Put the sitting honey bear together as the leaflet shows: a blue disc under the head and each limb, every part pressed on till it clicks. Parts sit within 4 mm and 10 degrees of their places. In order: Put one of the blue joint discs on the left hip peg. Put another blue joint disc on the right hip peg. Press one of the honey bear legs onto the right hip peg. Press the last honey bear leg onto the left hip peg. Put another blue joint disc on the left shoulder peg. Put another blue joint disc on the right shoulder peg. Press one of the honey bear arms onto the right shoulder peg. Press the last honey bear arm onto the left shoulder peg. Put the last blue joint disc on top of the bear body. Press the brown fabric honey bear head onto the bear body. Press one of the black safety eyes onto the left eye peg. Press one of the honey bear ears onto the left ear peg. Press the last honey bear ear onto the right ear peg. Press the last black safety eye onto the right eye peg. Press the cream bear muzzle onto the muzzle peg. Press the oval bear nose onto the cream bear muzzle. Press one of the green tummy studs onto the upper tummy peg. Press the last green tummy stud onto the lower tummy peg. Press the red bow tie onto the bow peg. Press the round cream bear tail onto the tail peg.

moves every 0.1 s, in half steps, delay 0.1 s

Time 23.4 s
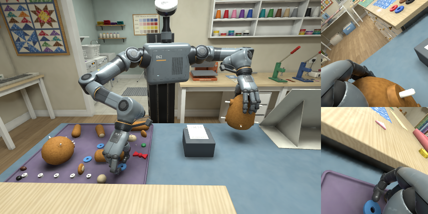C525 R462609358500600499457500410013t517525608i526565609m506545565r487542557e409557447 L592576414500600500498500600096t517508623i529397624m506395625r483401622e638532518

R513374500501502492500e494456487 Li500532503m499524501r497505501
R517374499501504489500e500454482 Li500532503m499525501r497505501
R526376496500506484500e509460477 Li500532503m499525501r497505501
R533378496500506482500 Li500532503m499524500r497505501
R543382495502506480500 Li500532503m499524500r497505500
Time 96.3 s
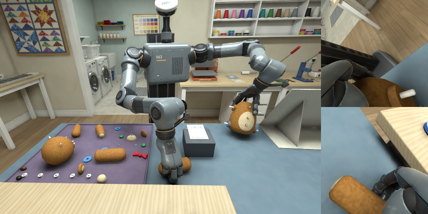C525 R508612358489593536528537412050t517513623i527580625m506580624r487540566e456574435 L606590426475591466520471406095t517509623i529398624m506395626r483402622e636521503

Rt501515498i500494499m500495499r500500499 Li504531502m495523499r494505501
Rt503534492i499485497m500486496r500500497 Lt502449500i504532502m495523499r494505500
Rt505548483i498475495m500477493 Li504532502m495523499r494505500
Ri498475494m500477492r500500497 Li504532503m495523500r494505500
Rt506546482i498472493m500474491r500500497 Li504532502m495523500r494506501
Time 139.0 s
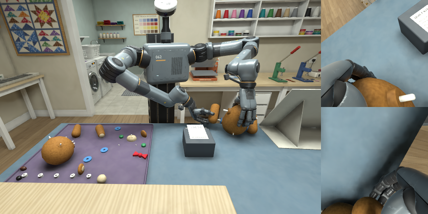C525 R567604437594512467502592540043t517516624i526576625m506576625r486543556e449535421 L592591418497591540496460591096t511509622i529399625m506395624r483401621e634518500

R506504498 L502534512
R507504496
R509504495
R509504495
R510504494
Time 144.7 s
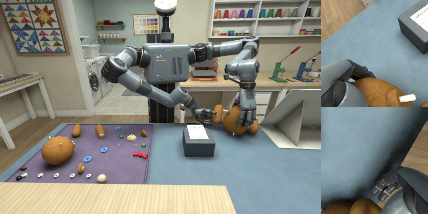C525 R567604437594512467502592540063t517507623i527586625m506586625r487541565e449535420 L592591417498592540496460591096t511509622i529399625m506395624r483401621e634518499

R457482508503504500500
R473482502503504500500
R490490498 L505534512
R500500497
hold
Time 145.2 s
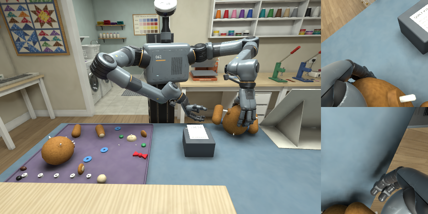C525 R557600439593512465503591541062t517507623i527586625m506586625r487540566e439531422 L591591418498592540496460592096t511509622i529399625m506395624r483401621e634518499

hold
hold
Rt500498500i500503500m500495498
Rt500492501i501509501m500481490
Rt500485500i502515500m500463471
Rt500483498i501515498m500465457
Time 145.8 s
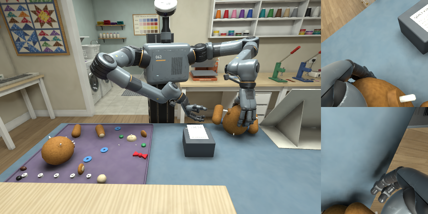C525 R557600439593512465503591541063t517505624i528590626m506578622r487540566e439531422 L592591418498592540496460591096t511509622i529399625m506395624r483401621e634518500

Rm500480463
Rt500494498m500494479
hold
hold
Rm500500499
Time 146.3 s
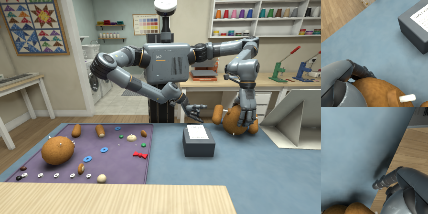C525 R557600439593513465503591541069t517488622i529602625m506544576r487540566e439531422 L592591418498592540496460591096t511509622i529399625m506395624r483401621e634518500

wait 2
Re498506501
Re487526506
Re473548512
Re469556516
Re471556519
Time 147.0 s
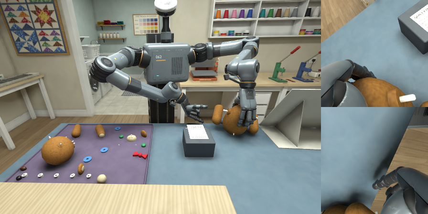C525 R557600440593513466503591541069t517488622i529602625m506544575r487540566e436537424 L592591418498592540496460592096t511509622i529399625m506395624r483401621e634518500

Re473560523
Re475564526
Re478566529
Re480568535
Re483568538
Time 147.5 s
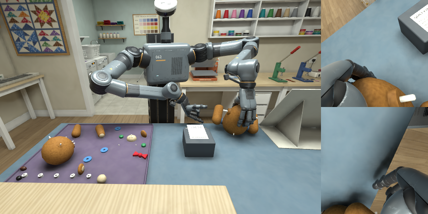C525 R557600439593513466503591541069t517488622i529602625m506544575r487541566e429553430 L592591418498592540496460592096t511509622i529399625m506395624r483401621e634518500

Re485572544
Re490574550
Re494574555
R505502496e499574561
R495496491503504500500t500512502i500496500e496556554 L503534513500500503500
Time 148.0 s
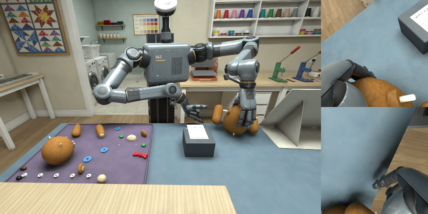C525 R557600440593513466503591542069t517488622i529603625m506544575r487541566e426572443 L592591418498592540496460591096t511509622i529399625m506395624r483401621e634518500

R476482484511510501500t500516500i499491500e479518531 L504530515488500502500
R457472474517518501500t500517496i499490500 L506526516476500502500
R448470457521522503500t500514489i499492499 L504522515466500503500
R448468447523524502500t500513486i499492493e463490521 L505518509460498502500
R446468436525526502500t500504493i499489487e489548567 L504518502463500503500
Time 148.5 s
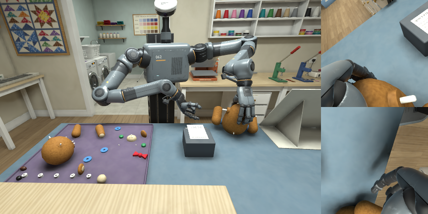C525 R548594435589518457507586551044t517507618i528591625m506544575r487541566e419575450 L592591421497597525495475597095t511512622i528402625m506398625r483403621e636517509

R438472427528530502500t500504495i499489485e499554569 L502522499470502502500
R431476419531532503500t501506498i500495500m500500499e489514533 L500522497479502500500
R429476413533534501500t500501498i500502501m500500499e480486504
R427478407534538503500t500501500i500499498e481480493
R425482406535538504500t501511498i499485490m500500498r500500498e485480489
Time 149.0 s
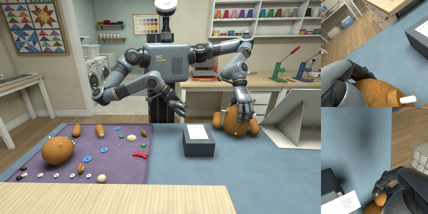C525 R529586415574533441523570568028t517517609i527579616m506544574r487541566e415580461 L592592421497600503494496600095t511511622i528402625m506398625r483403621e637516519

R424484410537538503500t500500499i500500496m500500501r500500501
R421484413538540502500t500503499i500497497m500500501r500499500 L502516496497500503500
R414488418539542503500t500493500i501507500r500500501
R408492426541544505500t500496500
R403496435542544503500
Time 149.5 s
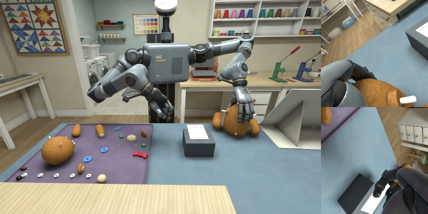C525 R505582393549557434549544575023t518519608i526574608m506544575r487540566e411574458 L592592421497600503494497600095t511511622i528402625m506397625r483403621e637516519

R400500444544546502500
R396506455545548504500
R395512469544546505500
R392518481544546505500
R394524493545546504500
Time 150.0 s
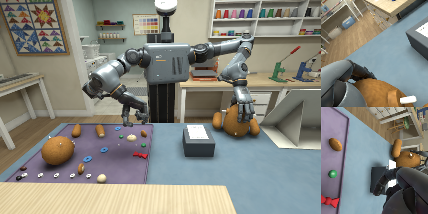C525 R478582381523581446577519561028t518516608i527577609m506544575r487540567e406567458 L592592421497600503494497600095t511511622i528402625m506397625r483403621e637516519

R396534501545546504500
R397544509544546505500
R404556513542546503500
R418572515541542502500
R439576512534534503500
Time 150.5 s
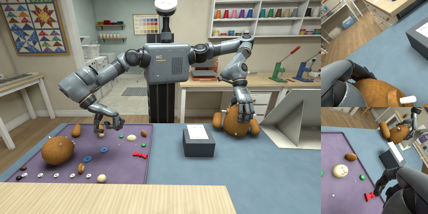C525 R445593385503598482597501522028t518516608i527577609m506544575r487540567e399564466 L592592421497600502494497600095t511511622i528402625m506397625r483403621e637516519

R467568504521522503500
R487550500510510502500
R497524497
R502508496501500502500
hold
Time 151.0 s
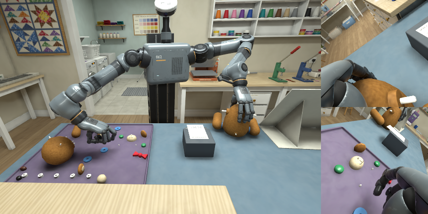C525 R436607388500600500600500504028t518516608i527577609m506544575r487540567e399567469 L592592421497600502494497600095t511511622i528402625m506397625r483403621e637516519

hold
hold
hold
R500502494
R499502493
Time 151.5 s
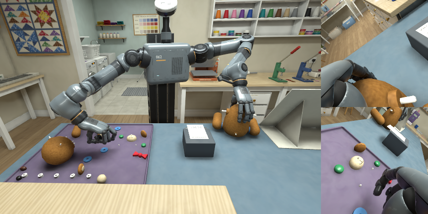C525 R436607388500600500600500505028t518516608i527577609m506544575r487540567e399567469 L592592421497600502494497600095t511511622i528402625m506397625r483403621e637516519

hold
R502502496
hold
R502504496
R506520498
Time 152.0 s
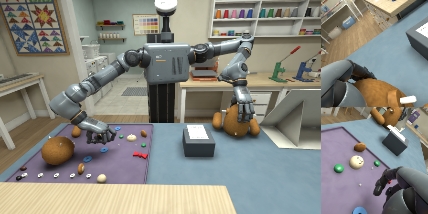C525 R436607388500600500600500505028t518516608i527577609m506544575r487540567e399567469 L592592421497600502494497600095t511511622i528402625m506397625r483403621e637516519

R512538498
R510546497
R506546498
R503536497
R502524496
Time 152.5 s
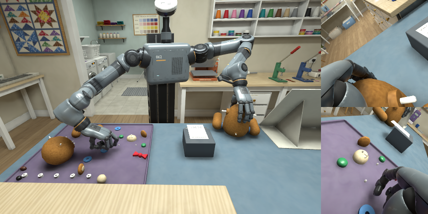C525 R437616388500600500600500505028t518516608i527577609m506544575r487540567e401570469 L592592421497600502494497600095t511511622i528402625m506397625r483403621e637516519

R502514496
hold
hold
Rt500505500i500495500
hold
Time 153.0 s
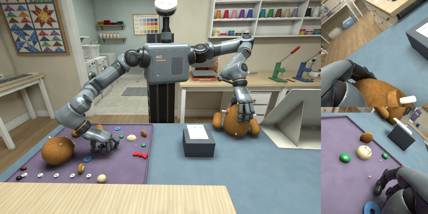C525 R437619388500600500600500505028t518516608i527577608m506544575r487540567e401571469 L592592421496600502494498600095t511511622i528402625m506397625r483403621e637516519

hold
Rt500503500i500496501
R502506496i500496501
Rt500502500i500496500
Rt500502500i500495500
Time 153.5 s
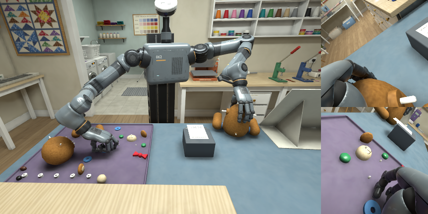C525 R438619388500600500600500505019t518522608i526570609m506544575r487540567e401571469 L592592421496600502494498600095t511511622i528402625m506397625r483403621e637516519

R499504496t500503500i500495500 L500516494500502500500
Rt500503500
hold
R502506496t500502499i500497499m500500499r500500499
Rm500500498r500500498
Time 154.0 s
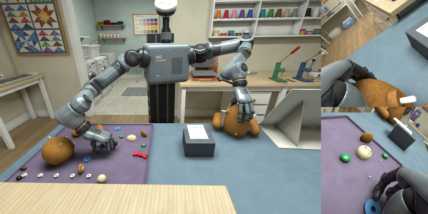C525 R437619388500600500600500505014t518524608i526566609m506544575r487540567e401571469 L592592421497600502494498600095t511511622i528402625m506397625r483403621e637516519

Rt500503499i500496499m500500497r500500497
R502504496m500500497
Rr500500498
Rm500500498
hold
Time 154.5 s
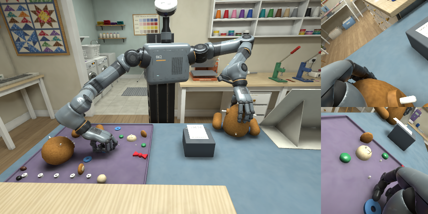C525 R437619388500600500600500505013t517525607i526565609m506544571r487540563e401571469 L592592421497600502494498600095t511511622i528402625m506397625r483403621e637516519

hold
hold
hold
hold
hold
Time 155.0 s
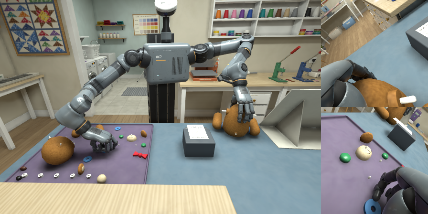C525 R437619388500600500600500505013t517526607i526566609m506544570r487540563e401571469 L592592421497600502494498600095t511511622i528402625m506397625r483403621e637516519

R506476498497498500500
R517450501492492499500
R549442511476478494500t501502499i500495498r500500499
R583448521463464490500
R606458528454460489500t501505498i500492497m500500499r500501498
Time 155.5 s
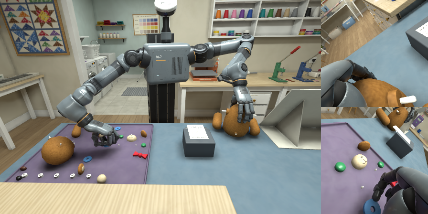C525 R442610389502600491599499513013t517526608i526565609m506544570r487540563e399570472 L592592421497600502494497600095t511511622i528402625m506397625r483403621e637516519

R614468532454460489500
R617476532456460488500t500507498i499491497m500500498r500501498 L502516496
R617482532458462488500
R615486534461464488500t501508497i499491496m500500498
R614486535461464488500
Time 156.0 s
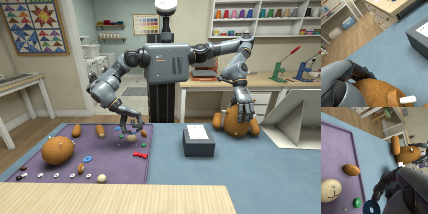C525 R474600397522586454587503549012t517525608i526565610m506544568r487542560e402576478 L592592421497600502494498600095t511511622i528402625m506397625r483403621e637516519

R615488536458464488500t502510496i499490495m500500498r500500498
R615490539458464488500
R615492539460464490500t502511495i499489494m500501498r500501498
R613494540460464490500
R613496540460462490500e538528483
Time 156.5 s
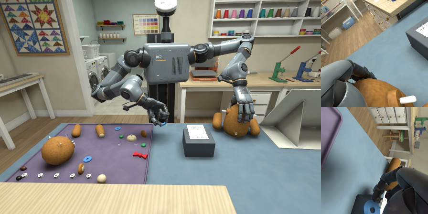C525 R506595408549560437567520571013t517525608i526565610m506544566r487542558e408582477 L592592421497600502494498600095t511511622i528402625m506397625r483403621e637516519

R612496542460464490500
R613498543460464490500i499488494m500500499r500500499
R612498542460464490500e549522469
R612500539460462490500e557522465
R613500538457462489500e561516461
